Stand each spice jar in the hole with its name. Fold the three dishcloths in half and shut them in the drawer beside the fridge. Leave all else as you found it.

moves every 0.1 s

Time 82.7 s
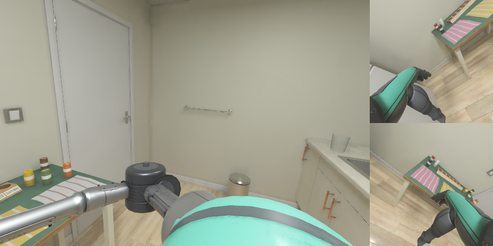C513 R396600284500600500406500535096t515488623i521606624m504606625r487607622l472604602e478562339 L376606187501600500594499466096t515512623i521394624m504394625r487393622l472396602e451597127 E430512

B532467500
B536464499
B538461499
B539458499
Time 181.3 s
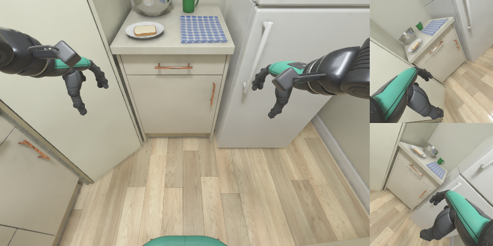C551 R549574329497598517483482597075t515502625i523591626m506592625r490540566l478539559e625534247 L439574329500600501483501401084t515503624i523404626m507404625r490460566l479461560e374539248 E500544

B528487500
B532485500
B536484500
B539483500
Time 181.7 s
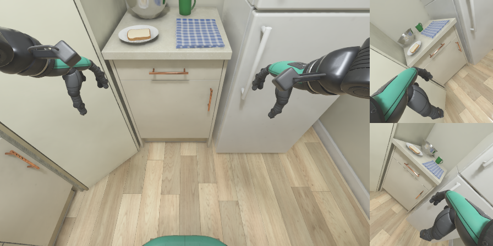C551 R549574329497598517483483597075t515502625i523591626m506592625r490540566l478539559e625534247 L439574329500600500483500401084t515503624i523404626m507404625r490460566l479461560e373539247 E500544

B541483500
B541482500
B541482500
B540483501
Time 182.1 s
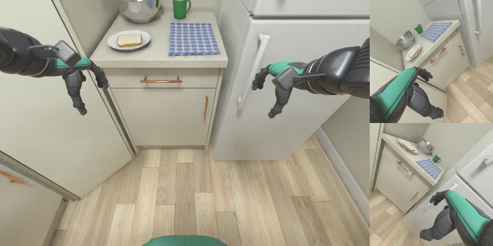C551 R549574329497599517483483597075t515502625i523591626m506592625r490540566l478539559e625534246 L439574329500600500483500401084t515503624i523404626m507404625r490460566l479461560e374539247 E500544

B537484501
B533485500
B530487500
B525489500
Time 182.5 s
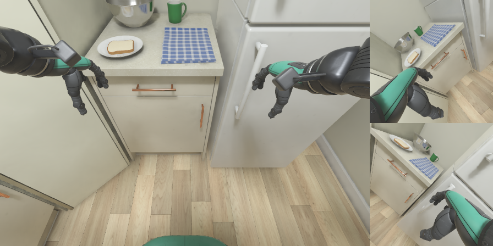C551 R549574329497599517483483597075t515502625i523591626m506592625r490540566l478539559e624534246 L439574329500600500483500401084t515503624i523404626m507404625r490460566l479461560e373539247 E500544

B519491500
B513494500
B507497500
hold
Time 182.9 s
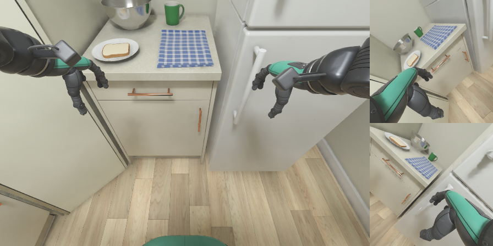C551 R549574329497599517483483597075t515502625i523591626m506592625r490540566l478539559e624534245 L439574329500600500483500401084t515503624i523404626m507404625r490460566l479461560e373539246 E500544

hold
hold
hold
L501501501i500499500m500501500
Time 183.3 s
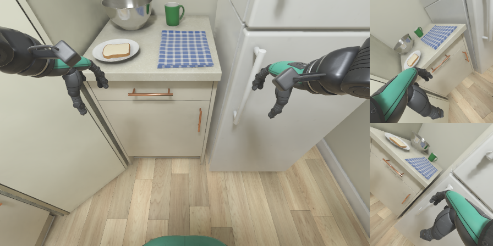C551 R549574329497598517483483597075t515502625i523591626m506592625r490540566l478539559e625534246 L439574329500600500483500401084t515503624i523404626m507404625r490460566l479461560e374539247 E500544

L502504504503499500500t500494500i500505500m500506500
L503509506507499499500t500489500i500511500m500512500
L504514509510498499500t500489500m500512500
L506517512513497499500t500489500i500510500m500510500
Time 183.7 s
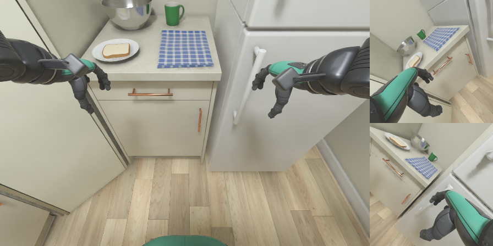C551 R549574329497599517483483597075t515502625i523591626m506592625r490540566l478539559e625534246 L440578332500600509485509402065t515493625i523413626m507414625r490460566l479461560e373541246 E500544

L508521515515498498500t500497500i500503500
L509523517517498498500t500497500i500504500
L509525517518497498500i501500500
L509525516518497498500t501492499i500504499m500504499r500500498l500500499
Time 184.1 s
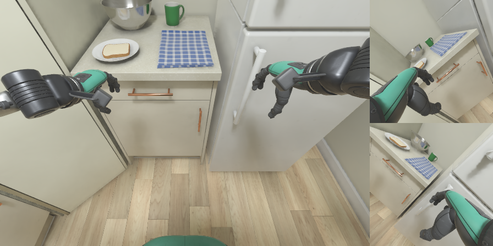C551 R549574329497599517483483597075t515502625i523591626m506592625r490540566l478539559e625534246 L444588340502595532489533406055t515489625i523418626m507419625r490460566l479461560e374546246 E500544

L509525517518497498500t500501500i500500499m500501500r500501500l500499500
L509525518517497498500t500493500i500504500m500504500r500500499l500500499
L508525519517497498500t500502500i500500501m500498500r500500501l500500501
L508525522517497498500i500501500m500498500
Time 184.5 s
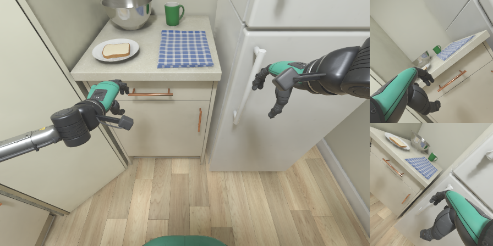C551 R549574329497599517483483597075t515502625i523591626m506592625r490540566l478539559e625534246 L448598348503583555494555417047t515484624i524420625m507422625r490460565l479461559e378558249 E500544

L509526527517497498500t500503500e521534512
L509526532516497499500
L509525534516498500500
L508525535516498500500
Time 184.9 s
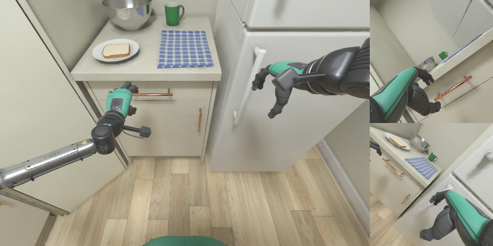C551 R549574329497599517483483597075t515502625i523591626m506592625r490540566l478539559e625534246 L452609362502568574498574432052t515487624i524420625m507420625r490460566l479461560e389573255 E500544

L507524533514497500500
L507521529512498499500e533521518
L505516523510498499500e527513516
L503510517508499500500
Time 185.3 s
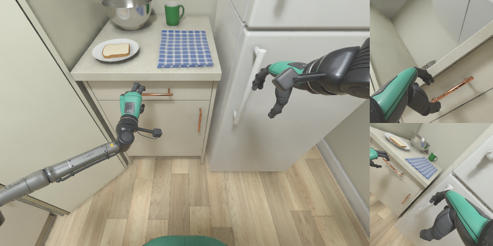C551 R549574329497599517483483597075t515502625i523591626m506592625r490540566l478539559e625534246 L455618375500553585500585447052t515487624i524420625m507420625r490460566l479461560e403582262 E500544

L502505508
L500501502
hold
hold
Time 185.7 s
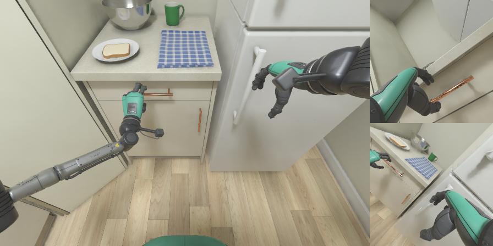C551 R549574329497598517483483597075t515502625i523591626m506592625r490540566l478539559e625534246 L455620377500550586500586450052t515487624i524420625m507420625r490460566l479461560e406583263 E500544

L500501503
L501503507
L501505510
L501506513500499500500
